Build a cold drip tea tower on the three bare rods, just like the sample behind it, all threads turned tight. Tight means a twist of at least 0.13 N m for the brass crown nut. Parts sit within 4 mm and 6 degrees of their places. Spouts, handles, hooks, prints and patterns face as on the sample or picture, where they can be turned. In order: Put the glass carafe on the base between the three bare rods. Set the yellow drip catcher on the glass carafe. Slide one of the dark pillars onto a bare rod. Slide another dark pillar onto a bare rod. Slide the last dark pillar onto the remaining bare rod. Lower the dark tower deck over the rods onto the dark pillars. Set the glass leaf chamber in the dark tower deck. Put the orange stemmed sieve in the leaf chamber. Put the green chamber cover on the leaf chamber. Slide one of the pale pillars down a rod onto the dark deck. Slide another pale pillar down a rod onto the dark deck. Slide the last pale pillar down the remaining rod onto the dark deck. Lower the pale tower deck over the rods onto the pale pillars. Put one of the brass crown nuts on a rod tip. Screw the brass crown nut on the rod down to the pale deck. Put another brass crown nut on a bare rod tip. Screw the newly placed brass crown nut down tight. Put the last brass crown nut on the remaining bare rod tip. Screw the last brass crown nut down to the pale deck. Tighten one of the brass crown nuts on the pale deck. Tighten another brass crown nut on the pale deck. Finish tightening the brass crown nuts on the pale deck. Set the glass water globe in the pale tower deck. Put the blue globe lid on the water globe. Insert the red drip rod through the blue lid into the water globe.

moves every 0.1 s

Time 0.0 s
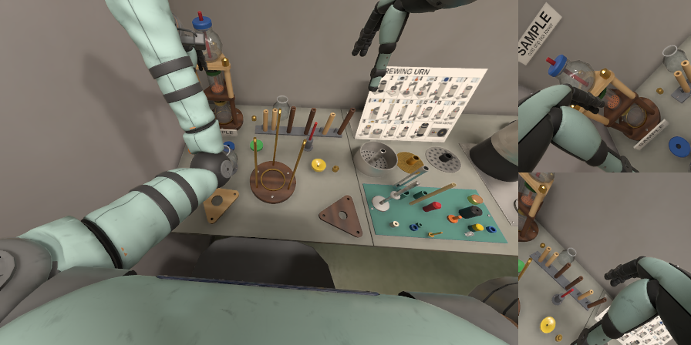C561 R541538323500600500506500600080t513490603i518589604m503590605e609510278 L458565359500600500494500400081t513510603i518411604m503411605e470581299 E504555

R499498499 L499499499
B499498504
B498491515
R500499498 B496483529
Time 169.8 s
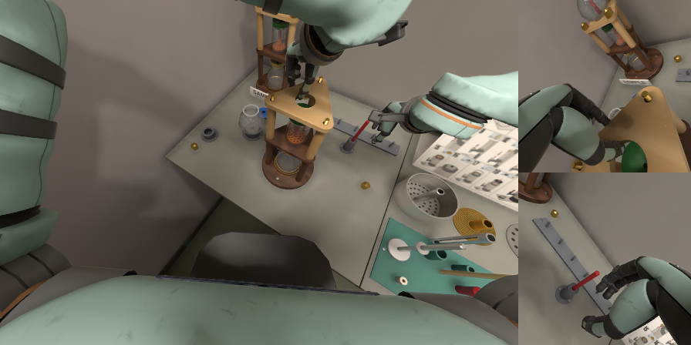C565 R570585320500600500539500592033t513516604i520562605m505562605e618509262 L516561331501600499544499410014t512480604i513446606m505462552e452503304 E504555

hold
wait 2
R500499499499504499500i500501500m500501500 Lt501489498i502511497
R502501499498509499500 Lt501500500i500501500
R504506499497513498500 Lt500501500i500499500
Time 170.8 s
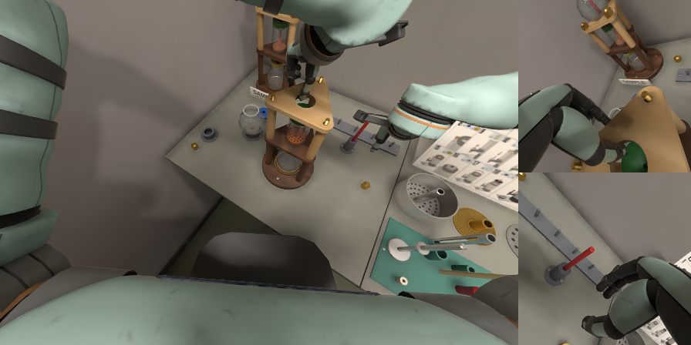C565 R575594317503600492565504576034t513516604i520563605m506563605e614511270 L516561331501600499544498410018t512483605i512443606m505462552e453503304 E504555

R513529481497516497500 L498484499t500508500m500500505
R512530478498516496500 L495479505501503499500t500505500m500500505e491499501
R511531478498516495500 L491476512501506498500t500500501i500497500m500500505e482504505
R508530480499514496500 L485472522502510495500t500498500m500500505
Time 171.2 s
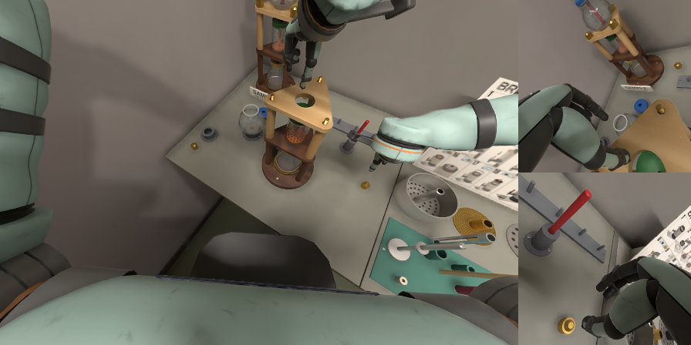C565 R581609309506599487582503557034t513516604i520563605m506563605e611518278 L515553334503600500539499408029t512490604i512434605m505463558e448502304 E504555

R506529483499512496500 L480470530502513493500
R504523489499508497500 L477469533502515493500m500500503
R501515494500504499500 L476468534502516492500
R500507497 L475467533502515492500
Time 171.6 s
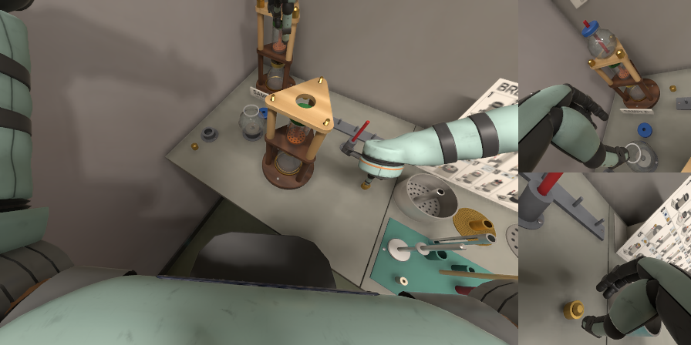C565 R583619303508598485589500546034t513516604i520563605m506563605e610525282 L507541346512599500521498402027t512488604i512433605m505463562e432508307 E504555

L475466532502515492500
L475466531501516492500
L475467531501516492500
L476469531501514492500
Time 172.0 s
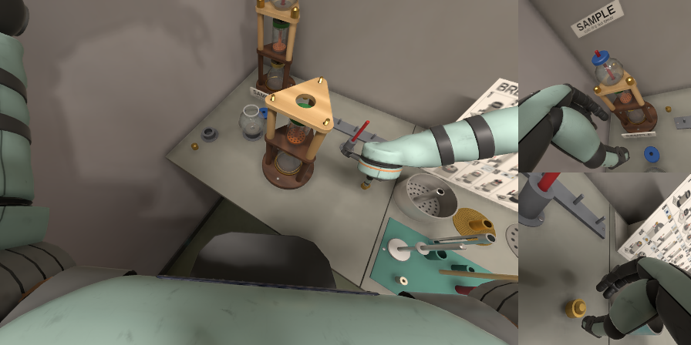C565 R583620303508599485589500545034t513516604i520563605m506563605e610526283 L497527361524597497497498400027t512488604i512433605m505463563e423514308 E504555

L478472528501513493500
L484480520501510494500
L490487512501507496500
L495492504
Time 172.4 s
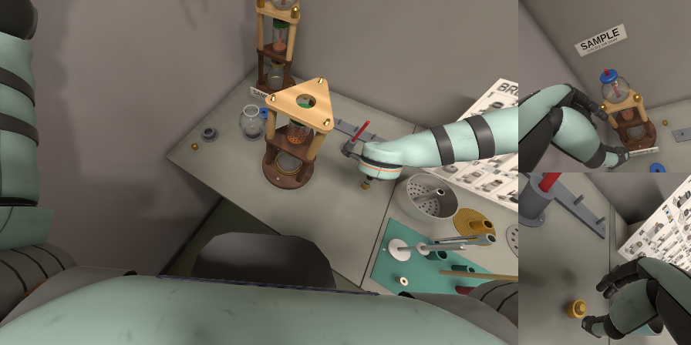C565 R583620303508599485589500545034t513516604i520563605m506563605e610526282 L488516373533594492478500403027t512488604i512433605m505463563e425515308 E504555

hold
L500498498500500500500
L499499499
hold
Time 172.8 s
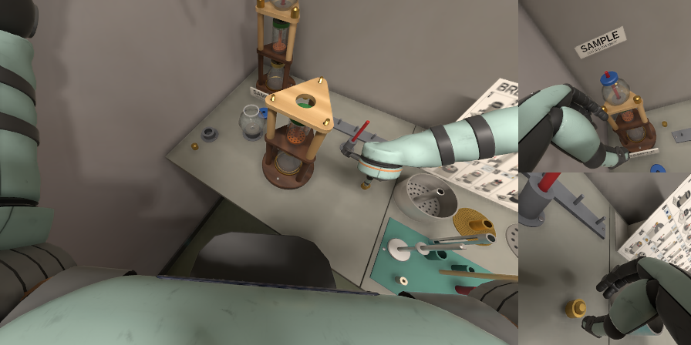C565 R583620303508599485589500545034t513516604i520563605m506563605e610526283 L488515373533594492477500403027t512488604i512433605m505463563e425515308 E504555

R500500499
R500505499
R500511499499500500500
R500515499
